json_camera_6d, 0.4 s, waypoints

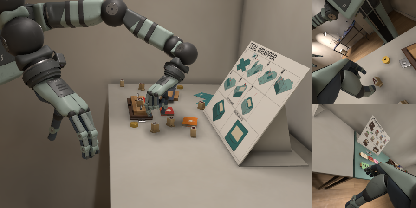R -149 68 686, -5 95 32, 85 20 -48, 81, tips 13 -10 103, 18 89 104, 3 90 105, -11 90 102. L 1 25 1190, -4 95 30, 79 -15 59, 23, tips 12 -15 104, 13 -64 105, 6 -37 62, -9 -34 55. Base. Camera 461, 4 -95 -31
{"right": {"position": [-0.149, 0.068, 0.686], "rotation": [0.518, -0.248, 0.819, 0.854, 0.201, -0.480], "gripper": 0.081, "thumb": [0.013, -0.010, 0.103], "index": [0.018, 0.089, 0.104], "middle": [0.003, 0.090, 0.105], "ring": [-0.011, 0.090, 0.102]}, "left": {"position": [0.001, 0.025, 1.190], "rotation": [-0.607, -0.262, 0.751, 0.794, -0.151, 0.589], "gripper": 0.023, "thumb": [0.012, -0.015, 0.104], "index": [0.013, -0.064, 0.105], "middle": [0.006, -0.037, 0.062], "ring": [-0.009, -0.034, 0.055]}, "base": [0.000, 0.000, 0.000]}

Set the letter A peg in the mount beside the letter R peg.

{"right": {"position": [-0.148, 0.068, 0.686], "rotation": [0.515, -0.251, 0.820, 0.856, 0.200, -0.476], "gripper": 0.081, "thumb": [0.013, -0.010, 0.103], "index": [0.018, 0.089, 0.104], "middle": [0.003, 0.090, 0.105], "ring": [-0.011, 0.090, 0.102]}, "left": {"position": [-0.002, 0.059, 1.200], "rotation": [-0.617, -0.263, 0.741, 0.785, -0.151, 0.600], "gripper": 0.016, "thumb": [0.013, -0.020, 0.104], "index": [0.013, -0.056, 0.105], "middle": [0.006, -0.037, 0.062], "ring": [-0.008, -0.034, 0.055]}, "base": [-0.001, 0.000, 0.001]}
